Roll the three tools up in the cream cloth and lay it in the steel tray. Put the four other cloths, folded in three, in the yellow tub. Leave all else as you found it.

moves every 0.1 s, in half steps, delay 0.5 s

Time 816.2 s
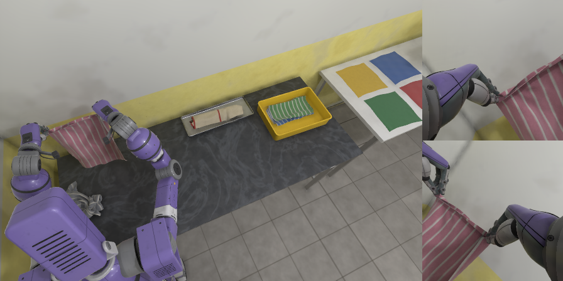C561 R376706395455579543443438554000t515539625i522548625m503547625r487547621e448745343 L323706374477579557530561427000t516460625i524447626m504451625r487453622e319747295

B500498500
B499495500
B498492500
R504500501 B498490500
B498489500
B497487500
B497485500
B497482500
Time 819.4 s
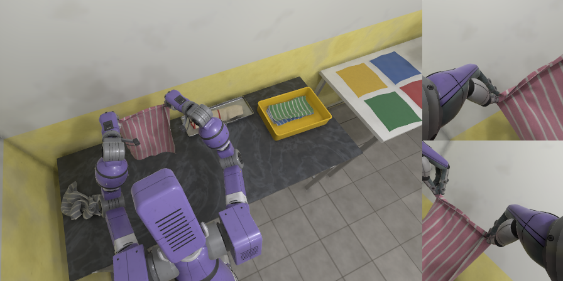C561 R452706409455579543443438554000t515539625i522548625m503547625r487547621e526745357 L399706387477579557529561427000t516460625i524447626m504451625r487453622e397747309

B492460500
B492460499
B493462499
B493462500
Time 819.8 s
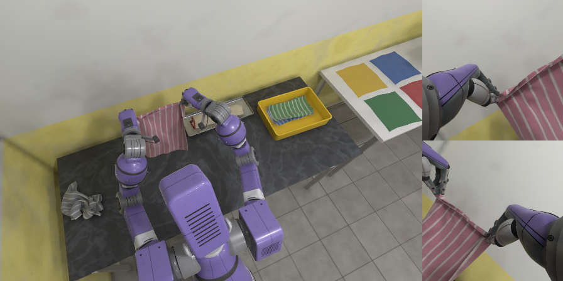C561 R470706412455579543443438554000t515539625i522548625m503547625r487547621e543745360 L416706390477579557529562427000t516460625i524447626m504451625r487453622e415747312

B493464500
B492464500
B493466500
B493467500
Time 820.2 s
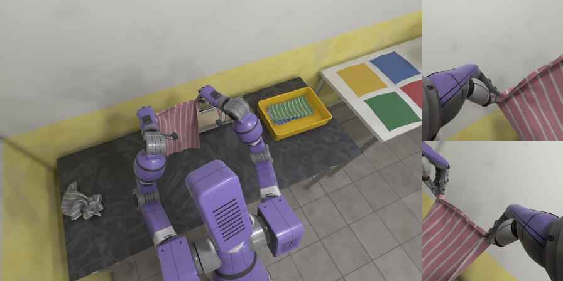C561 R487706415456579543443438554000t515539625i522548625m503547625r487547621e561745363 L434706393477579557529562427000t516460625i524447626m504451625r487453622e432747315

B494468500
B494469500
B494471500
B494473500
